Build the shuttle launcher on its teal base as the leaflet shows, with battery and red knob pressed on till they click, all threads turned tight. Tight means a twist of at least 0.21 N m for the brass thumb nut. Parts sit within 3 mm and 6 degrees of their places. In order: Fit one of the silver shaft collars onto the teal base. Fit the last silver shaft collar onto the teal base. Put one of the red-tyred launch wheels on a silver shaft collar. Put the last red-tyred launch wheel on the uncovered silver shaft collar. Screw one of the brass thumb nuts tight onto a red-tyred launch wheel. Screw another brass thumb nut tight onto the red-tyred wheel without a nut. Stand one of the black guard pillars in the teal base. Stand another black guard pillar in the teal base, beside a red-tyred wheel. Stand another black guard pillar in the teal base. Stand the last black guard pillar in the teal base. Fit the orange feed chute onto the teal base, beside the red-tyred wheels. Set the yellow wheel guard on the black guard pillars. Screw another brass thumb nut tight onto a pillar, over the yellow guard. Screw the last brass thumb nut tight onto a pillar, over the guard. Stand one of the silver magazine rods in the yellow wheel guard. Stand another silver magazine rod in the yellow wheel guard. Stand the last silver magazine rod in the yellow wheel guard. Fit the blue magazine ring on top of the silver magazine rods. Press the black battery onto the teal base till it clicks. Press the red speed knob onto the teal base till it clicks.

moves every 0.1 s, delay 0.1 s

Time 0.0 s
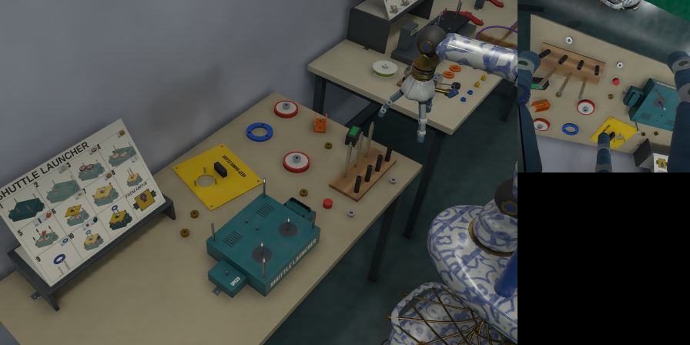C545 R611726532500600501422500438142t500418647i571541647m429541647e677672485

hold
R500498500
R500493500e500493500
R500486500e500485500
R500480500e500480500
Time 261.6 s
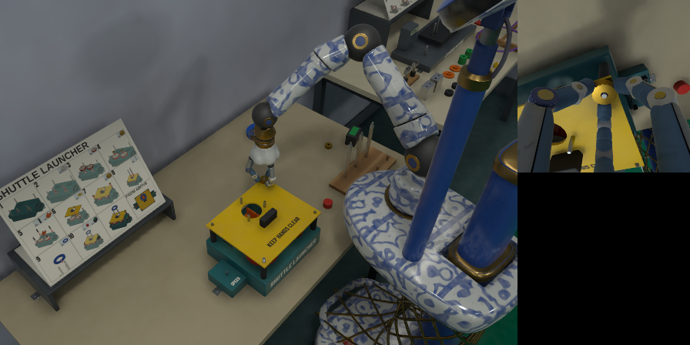C545 R506783529500600500600500491025t500479647i519510648m484510648e569670541

R500500500500553500500t500518492i480489488m518488488
R500500500500554500500t500518492i480489489m519487488
R500499500500554499500m518487488
R500499500500554499500m518486488
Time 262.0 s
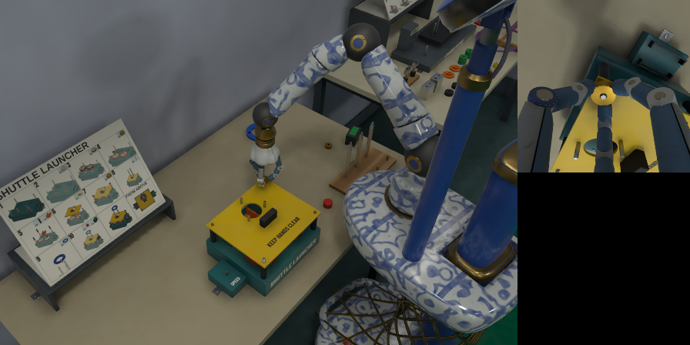C545 R506783529499600500563500422021t500481646i516509646m485510646e567666534

R500499500501554499500
R501499500501553499500
R501500500500554500500
R501500500500554500500
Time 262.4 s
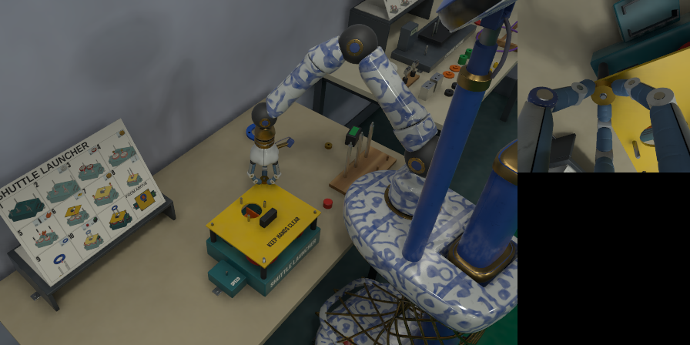C545 R506783529500600500484500401021t500481646i516509646m485510646e564663526

R501499500500553499500
R501499500500554499500
R501500500500554499500m518485488
R501500500500554499500
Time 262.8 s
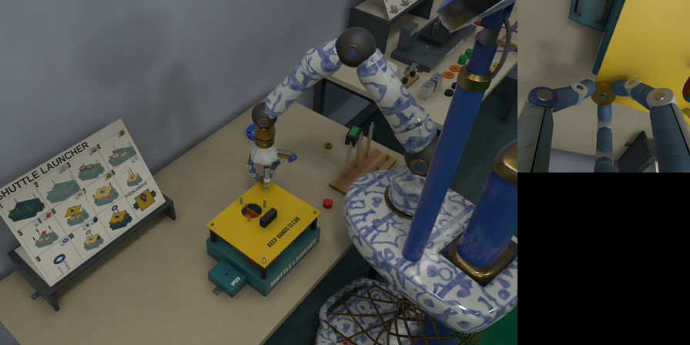C545 R506783529500600500416500446021t500481646i516509646m485510646e561661520

R501499499501553499500
R501500499501553499500
R501500499500554500500
R501500500500554500500
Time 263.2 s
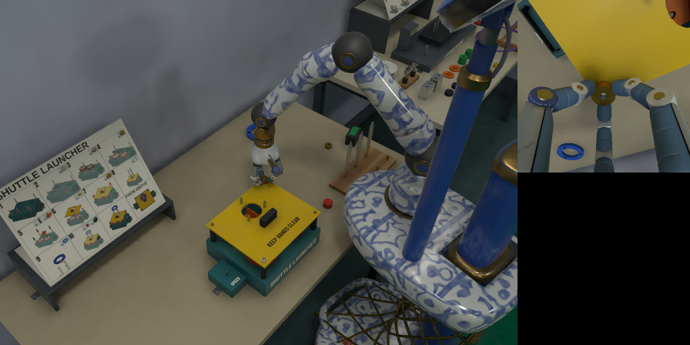C545 R506783529500600500403500526021t500481646i516509646m485511646e558660512

R501500499500554499500i481490489m516481487e492500480
R501500499500552499500i481491489m513478488
R501500499501544499500
R501500499501537500500
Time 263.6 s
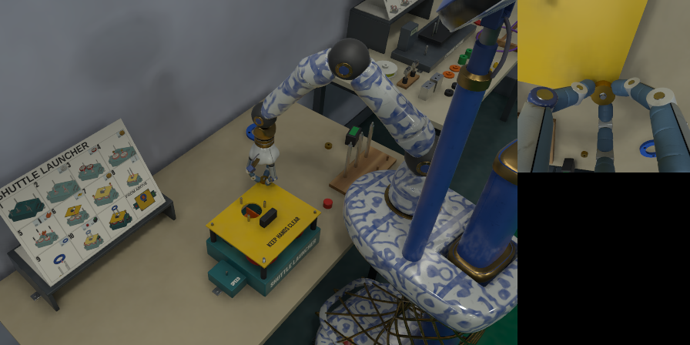C545 R506783529500600500451500587021t500481647i516509646m485509646e555660505

R501500499500534500500m517484488
R501500499500533500500
R501500499500533499500
R500500499500533499500
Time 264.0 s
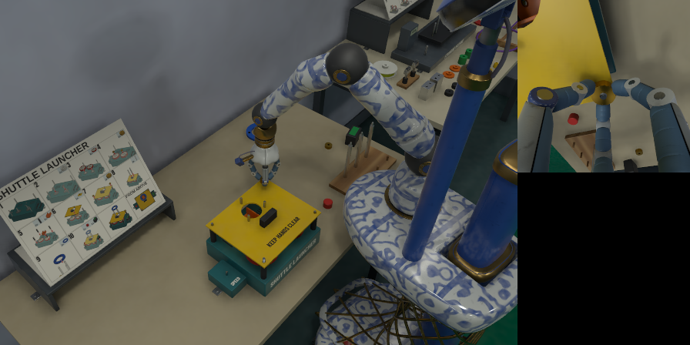C545 R506783529500600500509500600021t500481646i516509646m484508646e553661499

R500500499500532500500
R500499499501532500500
R500499499501533500500
R500500500500532500500
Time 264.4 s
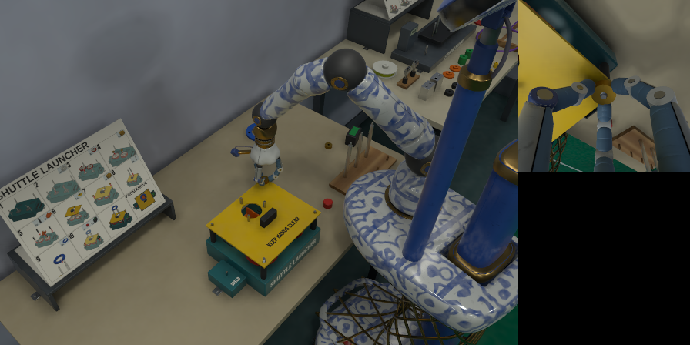C545 R506783529500600500550500587021t500481646i518507646m485510646e552662496

R499500500500524500500i478493489m514481488
R499499500501516500500
R500500500500495500500i477496489m512478488
hold
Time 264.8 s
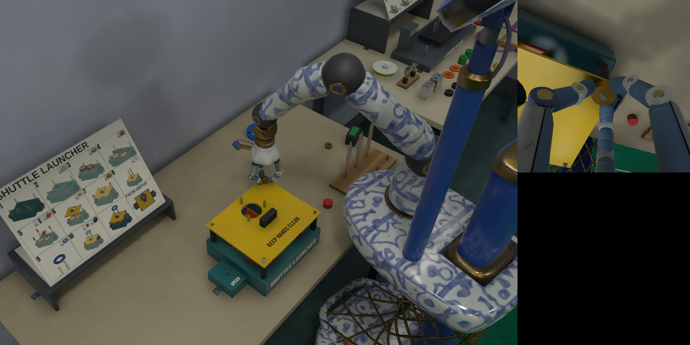C545 R506783529500600500573500569021t500481646i518505646m486512646e550662493

Ri478497490m514477487
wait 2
R500500500
Ri479498490m514477487
hold
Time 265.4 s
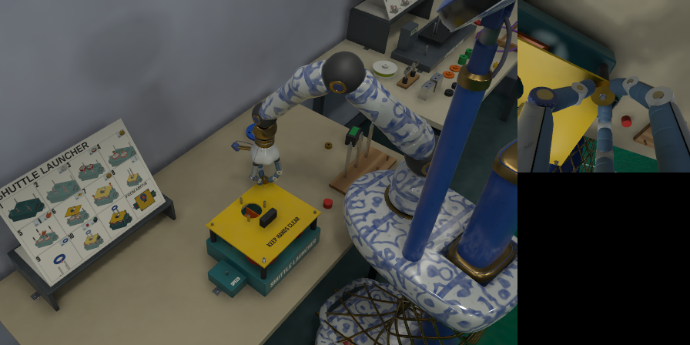C545 R506783530500600499567501574021t500481646i516507646m484511646e551662494

hold
R500500500
hold
Ri480499491
hold
Rt500515493i483498492m513480489
R501500499500500500500t500506497i493500497m506493496
R502500499500499500500t500499500i501500500m500500501
R502500499500499500500t500499500m499500500
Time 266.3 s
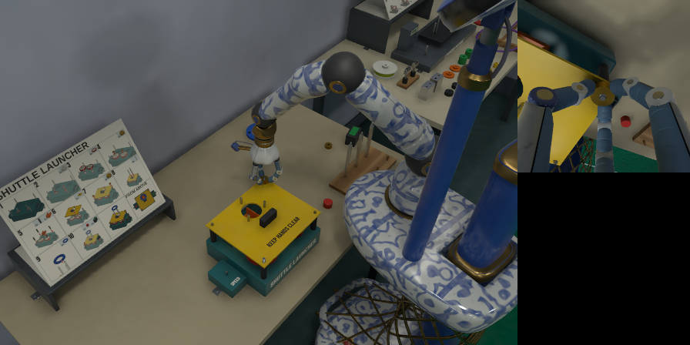C545 R506783529500600499567501575022t500481647i516507646m484511646e551662494

R501500499500498500500t500498500i501501500m498500500
R501500500500498500500t500498500m497500500
R501500500500497500500t500496500i503503500m495502500
R500500500500480500500t500494500i504505500m494502500
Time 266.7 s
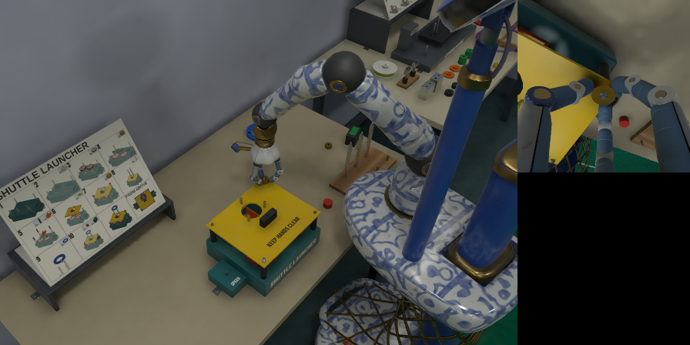C545 R506783529500600499564501577027t500478647i519508647m483512646e551662494

R500500499500459500500t500494500i505506499
R500500499500450501500t500495500i502504500m496501500
R500500500500448501500i501501500m499500500
R501500500500448500500
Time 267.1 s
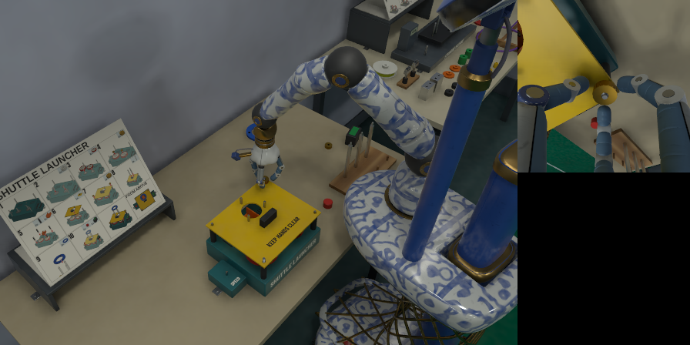C545 R506783529500600500508500600039t500471647i524514646m477514646e553661500

R500499500500447500500t500501500
R500499500500448500500i499500500
R500500500500448500500t500502500
R501500500499447500500
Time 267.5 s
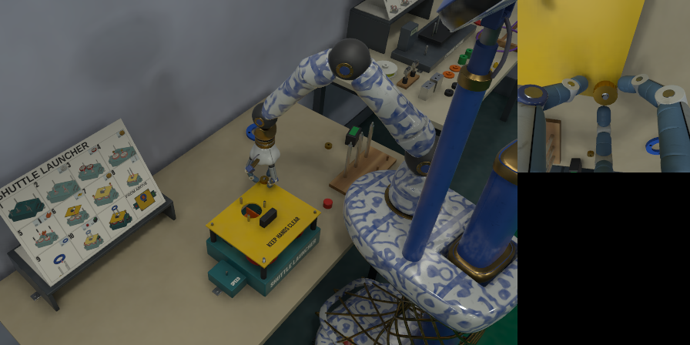C545 R506783529500600500441500581039t500472646i523513646m477514646e555660505

R501500500499449500500t500501500
R500500500500466500500t500501500
R500500500500488500500
hold
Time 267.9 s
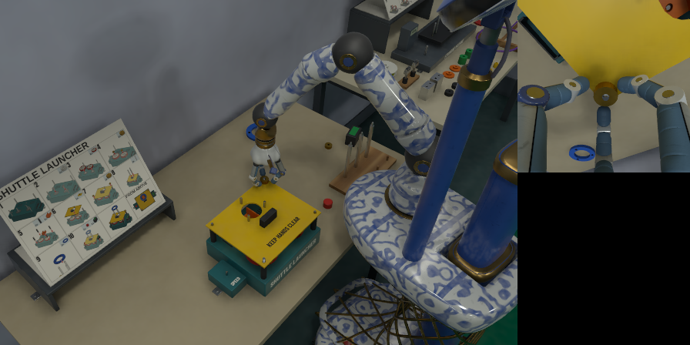C545 R506783529500600501403500523037t500473646i523513646m477514646e558660511

hold
Rt500504500i497498500m503498500
R500499500500502500500i496498500m504498500
R500499500500503500500t500505500i496498500m504498500
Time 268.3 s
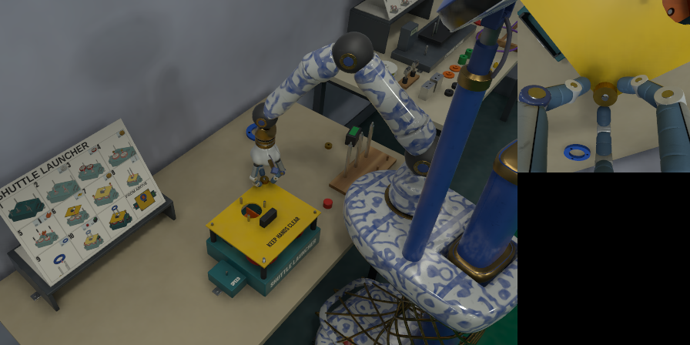C545 R506783529500600500402500522034t500475646i521513646m478513646e558660511

R500500500500503500500t500505500i496497500m504498500
Rt500504500i496497500m504497500
R500500500500502500500t500504500i499499500m500499500
R500500500500504500500t500505500i501500500
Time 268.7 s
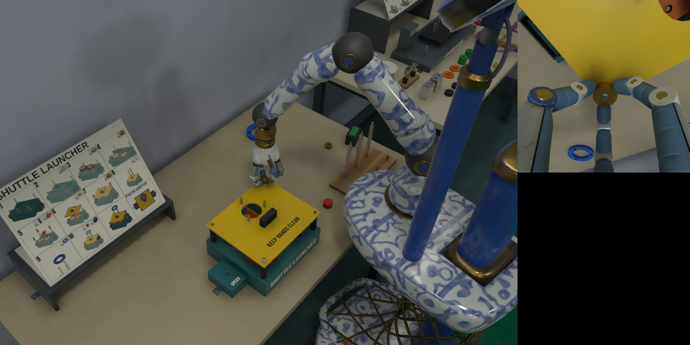C545 R506783529500600500403500525025t500481646i518510647m481511647e558660511

R500500500500505500500t500502499i495498498m505497498
R500500500500507500500t500508496i487493494m514493494
R500500500500511500500t500510495i483491492m517491492
R500500500500519500500t500510495
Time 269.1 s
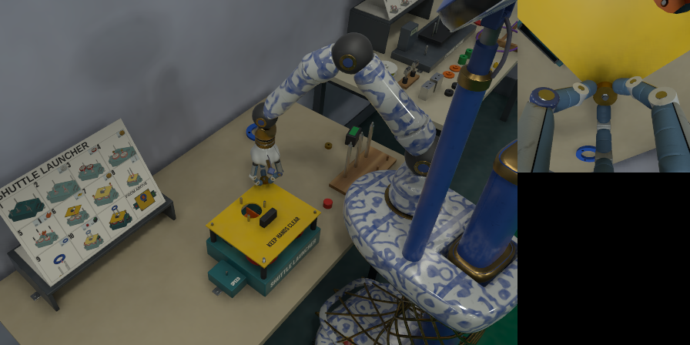C545 R506783529500600500406500535023t500483646i518509646m482510646e558660510

R500500500500527500500
R500499500500531500500t500510495i482494492m513490493
R500499500500531500500t500511495i480496491m513487492
R499500500500531500500t500513494i477497490m513484491
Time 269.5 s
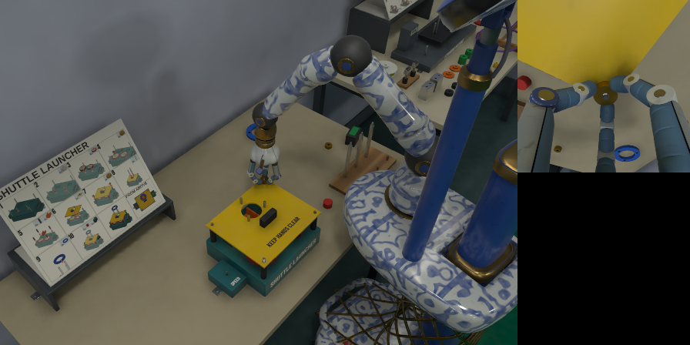C545 R506783529500600500428500570022t500483646i519505646m486514646e556660507

R500500501500530500500t500514493i476499489m514480489
R501499501500522500500i477502490m513477489
R501499501501515500500i476504490
R501499501501511500500i475505489m512475488
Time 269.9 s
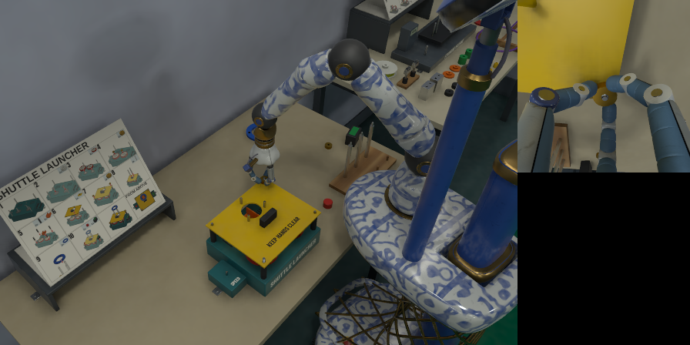C545 R506783529500600500459500591021t500483646i518501645m486514646e555660504

R500499502500510500500i474506489m514479488
R500500500500500500500i474507489
hold
hold
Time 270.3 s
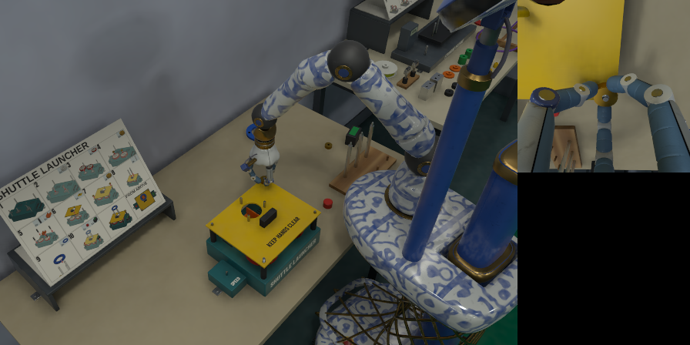C545 R506783528500600500465500594020t500484645i518503645m482511647e555660503

hold
Ri474506489m516479487
Rt501512494i476504490m517481488
R501499501t500506497i488501496m509491495
Rt500499500i500500501m501500500
R501498501i501501500m499500500
Rt500499500m498500500
R500498501t500498500i500503499m497500500
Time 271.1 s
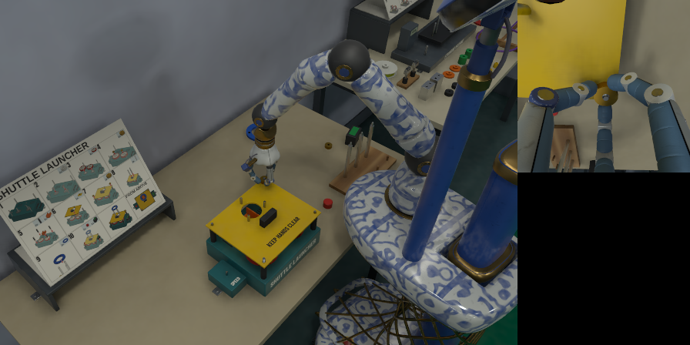C545 R506782529500600500465500594024t500482646i520502646m482512647e555660503

Rt500497500i501503500m497501500
R502495503t500489500i507509500m493504500
R504490506500498500500t500486501i512512500m490505500
R511486514500495500500i510513500m492504500
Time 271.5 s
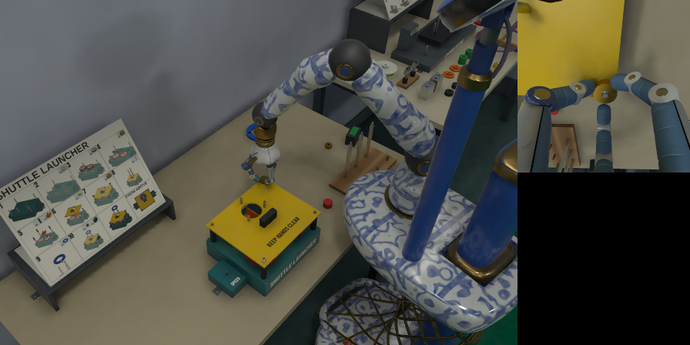C545 R506781529500600500465500594031t500478646i523506646m478513647e556659503

R521484526500492500500i504507500
R529486537500489500500
R532490543500488500500t500499500
R535494547499487500500
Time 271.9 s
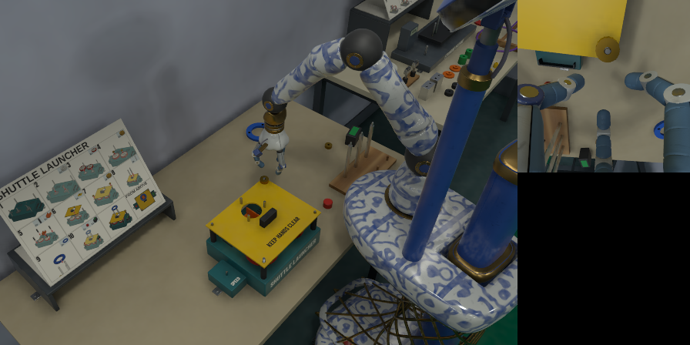C545 R515775540499600501454499589052t500467647i531517646m470517647e563655508

R535498547499487500500
R536499548500487499500
R535500547501487499500
R536500547500487500500
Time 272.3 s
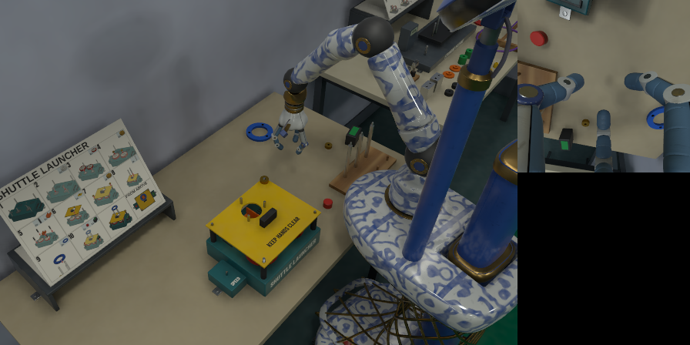C545 R531773561500600500437500578053t500466647i530517646m470517647e571654520

R536500547500487500500
R535500547501487500500
R535500547501486500500
R535505546500486500500
